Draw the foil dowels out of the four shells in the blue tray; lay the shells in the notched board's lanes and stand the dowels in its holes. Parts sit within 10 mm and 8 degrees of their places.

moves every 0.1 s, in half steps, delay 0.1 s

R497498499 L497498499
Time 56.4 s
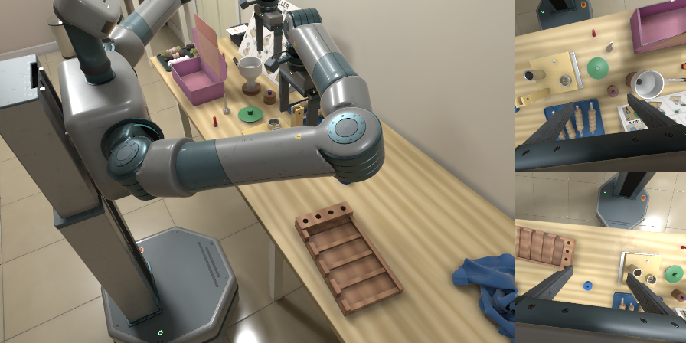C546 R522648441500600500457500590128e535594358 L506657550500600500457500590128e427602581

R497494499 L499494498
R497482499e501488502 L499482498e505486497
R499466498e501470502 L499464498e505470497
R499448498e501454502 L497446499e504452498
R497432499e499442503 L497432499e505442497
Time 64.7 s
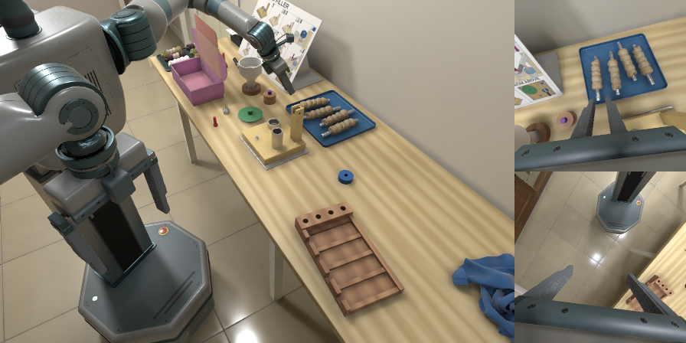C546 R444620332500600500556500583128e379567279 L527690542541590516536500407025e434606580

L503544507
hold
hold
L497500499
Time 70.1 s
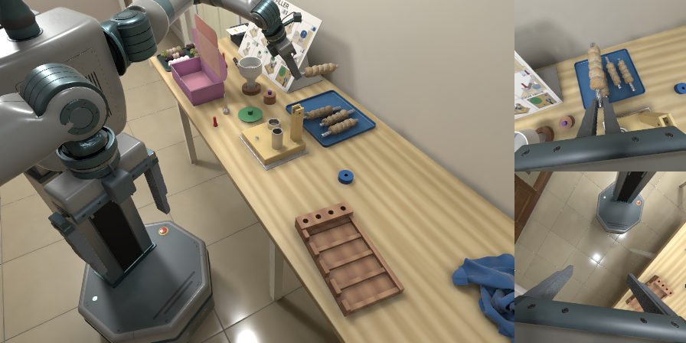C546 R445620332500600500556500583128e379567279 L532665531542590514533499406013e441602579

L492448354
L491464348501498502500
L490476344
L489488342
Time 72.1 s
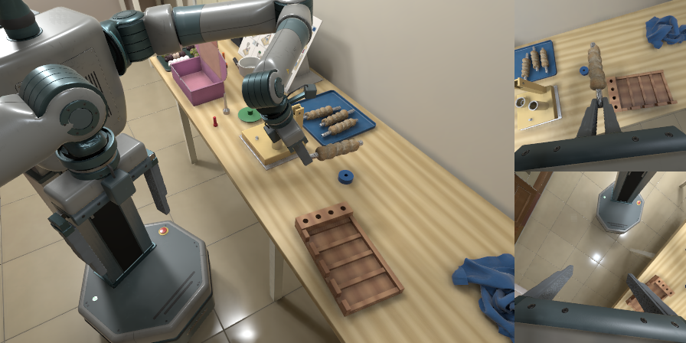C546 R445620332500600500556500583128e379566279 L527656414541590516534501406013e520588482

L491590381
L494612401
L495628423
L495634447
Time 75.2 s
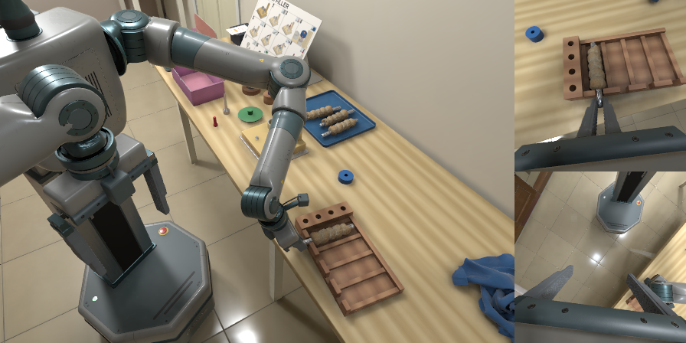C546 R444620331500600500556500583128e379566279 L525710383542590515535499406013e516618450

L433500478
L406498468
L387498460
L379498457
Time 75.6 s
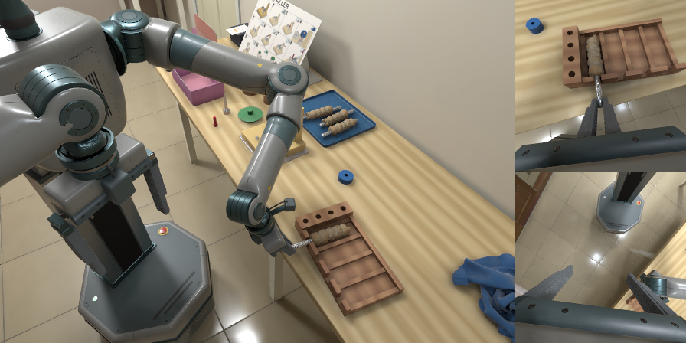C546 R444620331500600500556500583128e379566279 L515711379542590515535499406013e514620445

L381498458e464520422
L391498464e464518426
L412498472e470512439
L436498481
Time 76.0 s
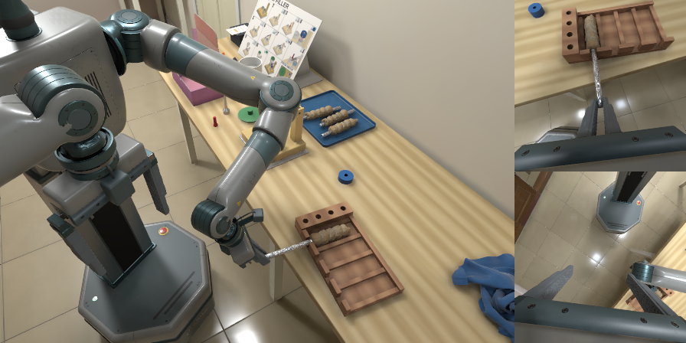C546 R444620331500600500556500583128e379566279 L497711372542590515535499406013e509624434

L465490490
L486484498
L507482506
L520488510
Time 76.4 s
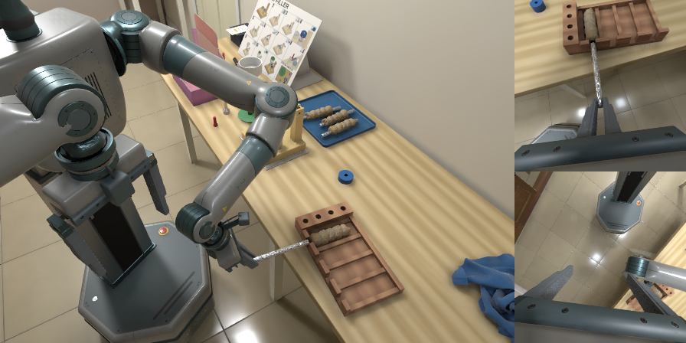C546 R444620331500600500556500583128e379566279 L491709370542590515535499406013e506624428

L527492512
L526494512501500502500
L517478508497500508500
L509458505494500516500
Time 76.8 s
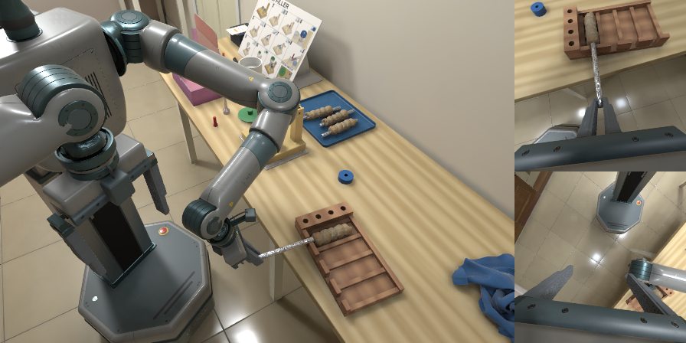C546 R444620331500600500556500583128e379566279 L495708371541590515535500406013e508623431

L505422502489500529500
L504394500485498540500
L517374499481490549500
L532370498478482552500
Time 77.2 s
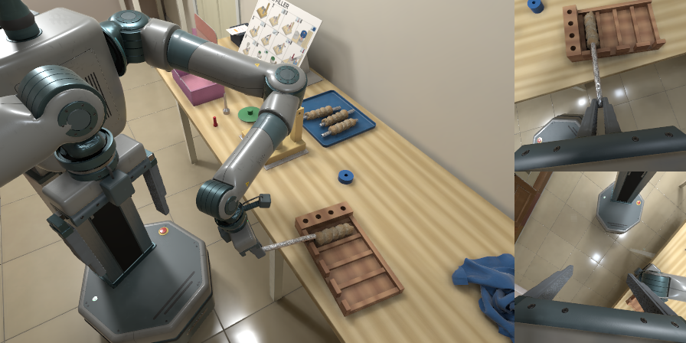C546 R444620331500600500556500583128e379566279 L496697371527596510535500406013e512617438

L552376503476476553500
L569386506473470552500
L582400515471468551500e522482609
L591410524468466550500e516492611
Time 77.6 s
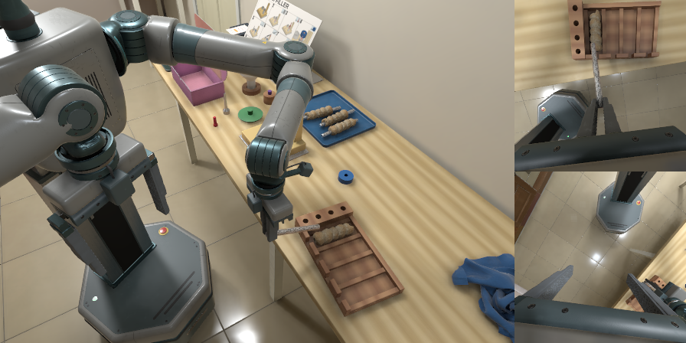C546 R444620331500600500556500583128e379566279 L504678371498600499547500412013e518610454

L597422534467466548500e511500610
L601430542466466546500
L604438549464466545500
L606442557462466542500
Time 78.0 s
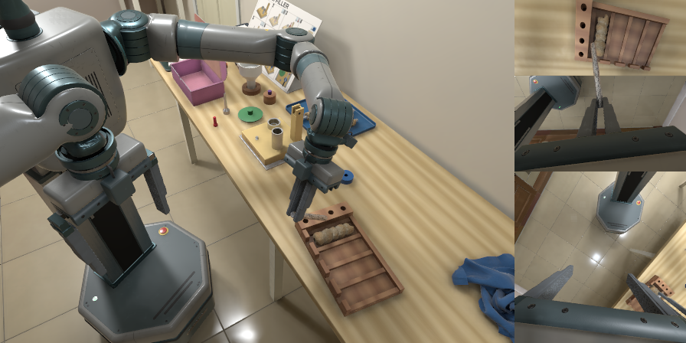C546 R444620332500600500556500583128e379566279 L517667376476595482561500421013e520609472

L605450566459464541500
L604454573458464537500
L601462581455464536500
L598468587454466534500e476538595
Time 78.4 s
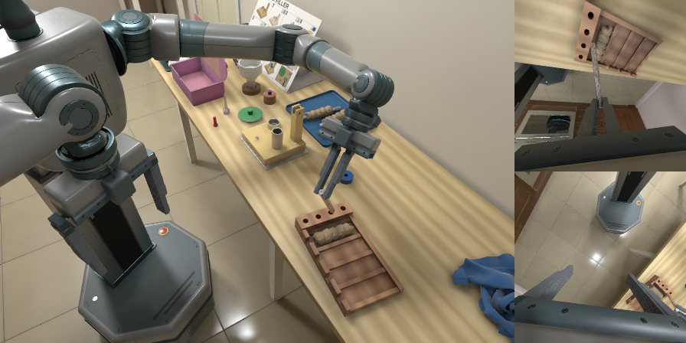C546 R445620332500600500556500583128e379566279 L536658387461579453577500436013e519614489

L592478594453466533500e472540592
L587488598453466531500e471542584
L579502596458468524500
L568516585465474519500
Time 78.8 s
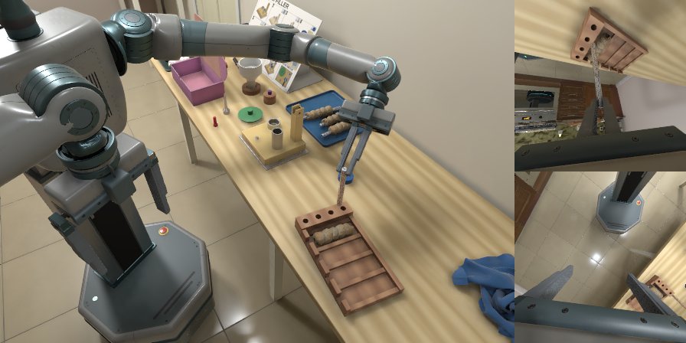C546 R445620332500600500556500583128e379566279 L550655401459557428587500451013e514620505

L546526562476482511500
L526532537
L511524515
L502514504
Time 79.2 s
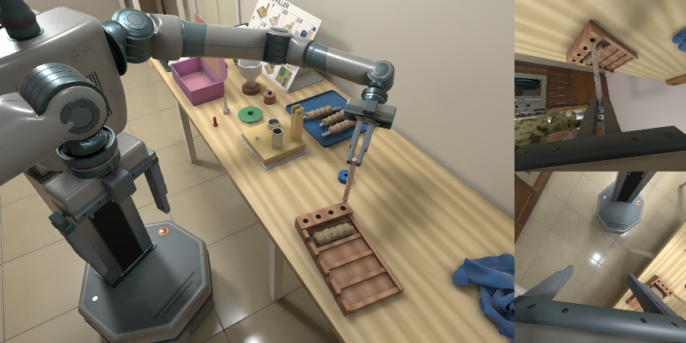C546 R445620332500600500556500583128e379566279 L558659411464544418591500459013e510626512

hold
hold
hold
hold
hold
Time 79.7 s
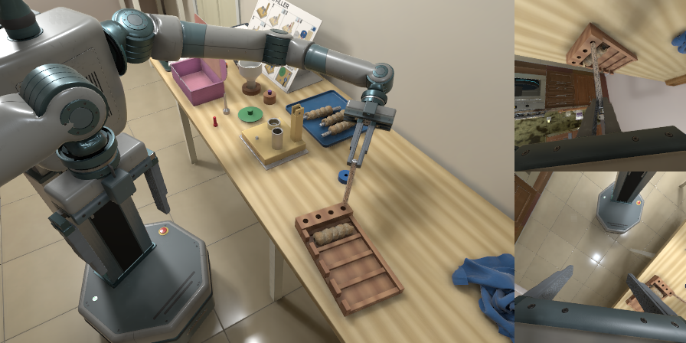C546 R445620332500600500556500583128e379566279 L558661411464544418592500460013e510627512

L495496498
L494496496
hold
hold
hold
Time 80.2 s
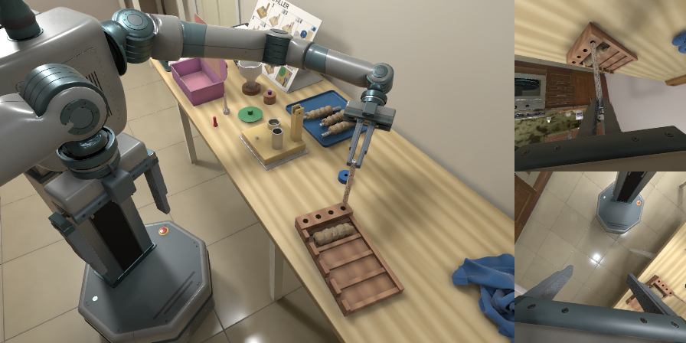C546 R445620332500600500556500583128e379566279 L558661411464544418592500460013e510627512

L497502497
L496508495
L494512492
L491512491
L491510489
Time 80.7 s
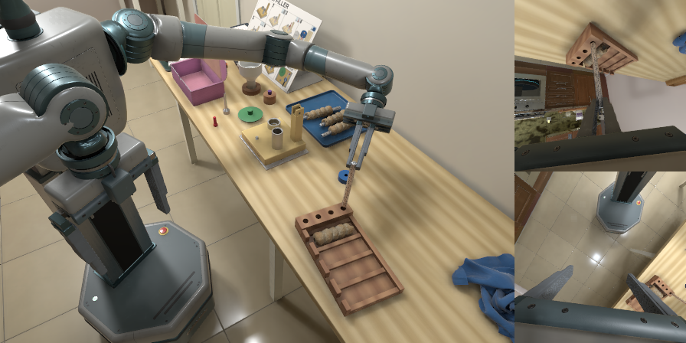C546 R445620332500600500556500583128e379566279 L558662410464544418592500460013e510628512

L491508491
L495512494
L497518497
L498528501
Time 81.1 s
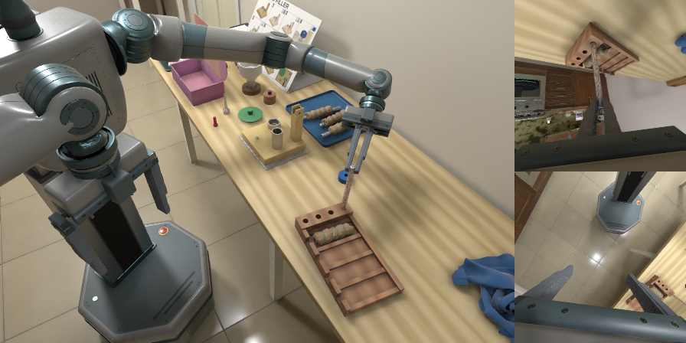C546 R445620332500600500556500583128e379566279 L557664409464544418591500460013e510629511

L499534503
L497532503
L496528502
hold
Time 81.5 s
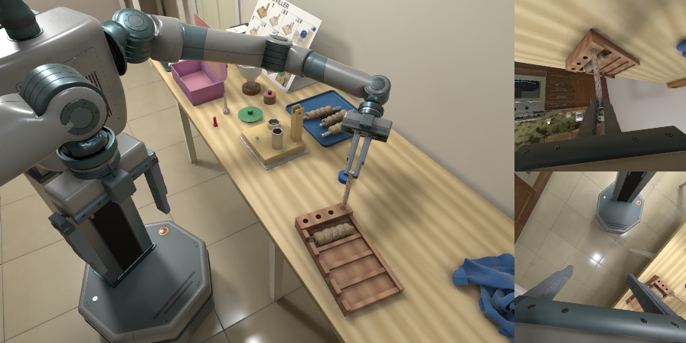C546 R445620332500600500556500583128e379566279 L557669409464544418591500460013e509631510

hold
hold
hold
L497498499500500500513
hold
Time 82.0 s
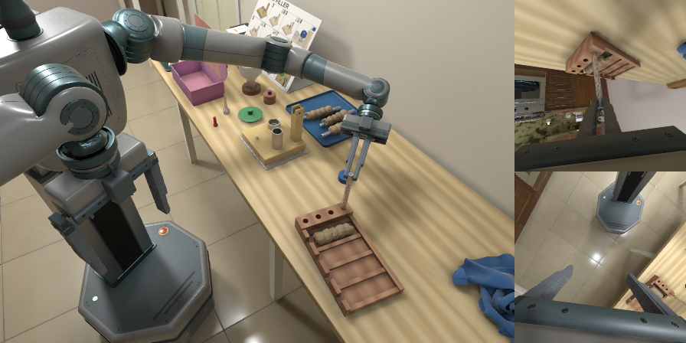C546 R445620332500600500556500583128e379566279 L557671409464544418592500460013e509632510

hold
hold
L496494502
L497478503e504484500
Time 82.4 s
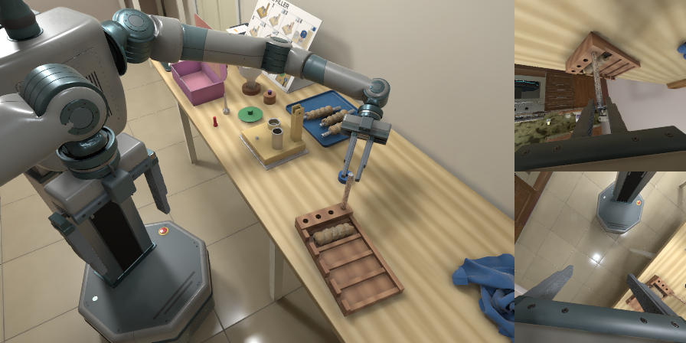C546 R445620332500600500556500583128e379566279 L557671409464544418592500460026e509632510

L501456511501498497500
L505436535505494496500
L510428566509486496500
L516448603517470494500
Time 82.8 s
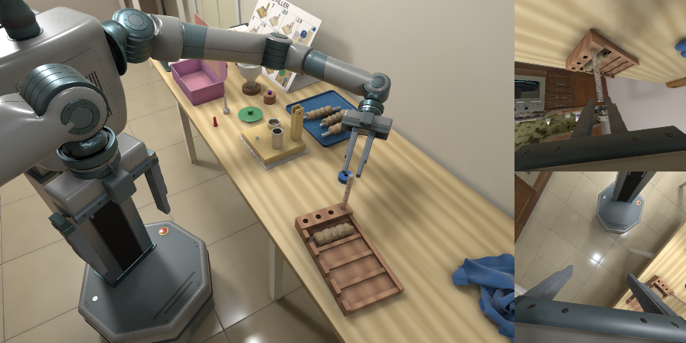C546 R445620332500600500556500583128e379566279 L558666411465545418592499460026e509629512

L519474628523452494500
L522502644530436493500
L522516653533424496500
L521522655535416499500
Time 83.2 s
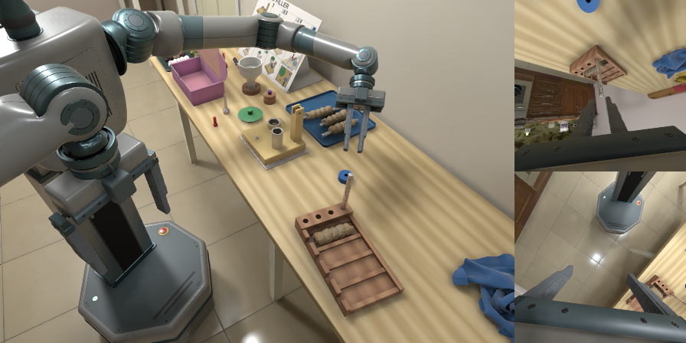C546 R445620332500600500556500583128e379566279 L561661428484555418598500481026e501620533

L519522656535414504500
L519524656534412506500
L520524658534412511500
L520524658532412516500
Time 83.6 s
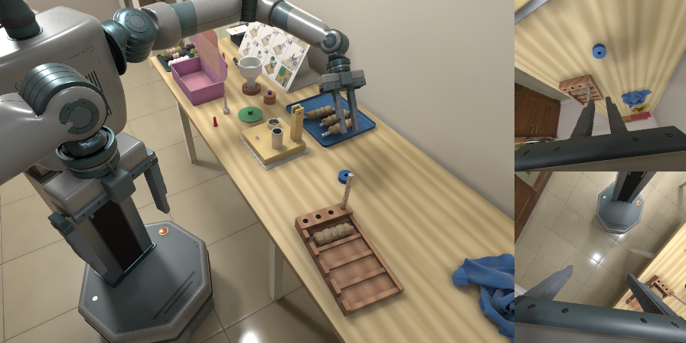C546 R445620332500600500556500583128e379566279 L565665453519570431596500527026e487606553

L520526658531412519500
L523526659528410522500
L521526660525410526500
L521528660522410529500
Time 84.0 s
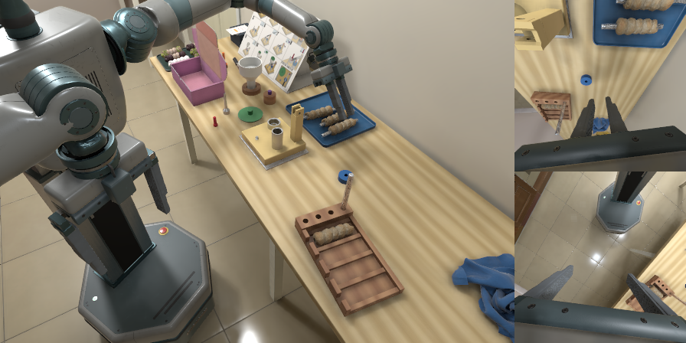C546 R445620332500600500556500583128e379566279 L568670478538582458574501568026e479598560

L518530659520410533500
L518534659516410535500
L517538655512410536500
L515542652506412537500
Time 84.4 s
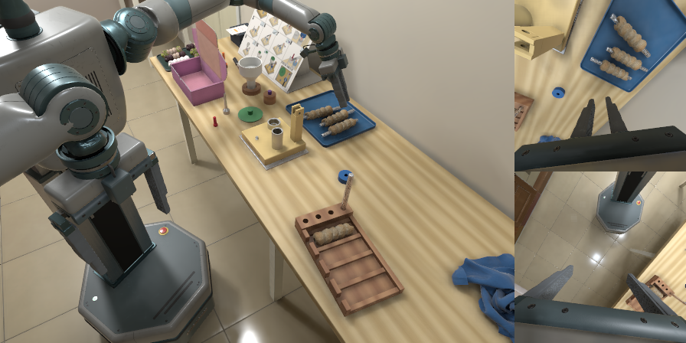C546 R445620332500600500556500583128e379566279 L571675503537592486533501594026e478597561

L515548647503414536500
L514556641500420533500
L513564633497430528500
L512574616496448520500e533540467
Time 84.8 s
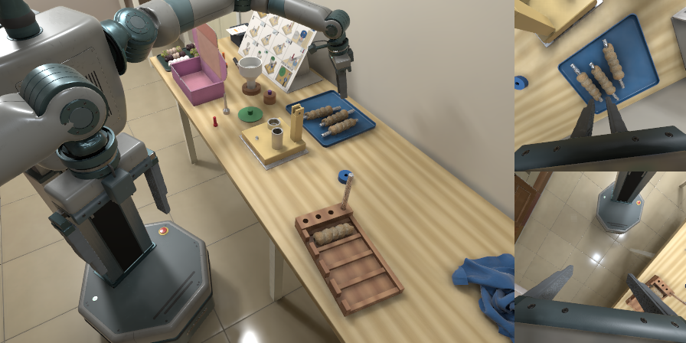C546 R445620332500600500556500583128e379566279 L574683526520598502487501599026e483602557

L509578595497466512500e534536469
L506574566499482507500
L506558537
L501536517
